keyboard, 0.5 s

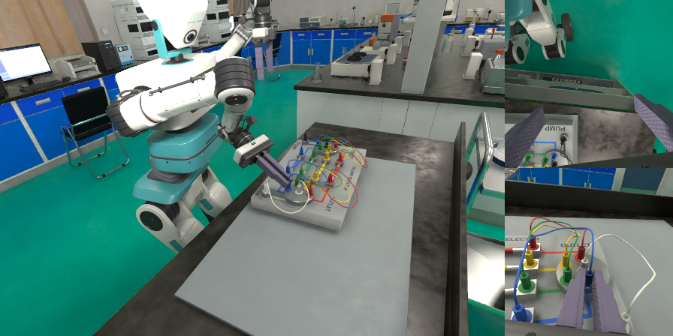R 62 465 664, 65 46 -60, -68 0 -73, 11. L 33 252 1144, 0 100 0, 31 0 95, 128. Base. Camera 558, -4 52 85, 100 8 0

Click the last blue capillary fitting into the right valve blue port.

R> a1 f15 s1 i1 j1 x11
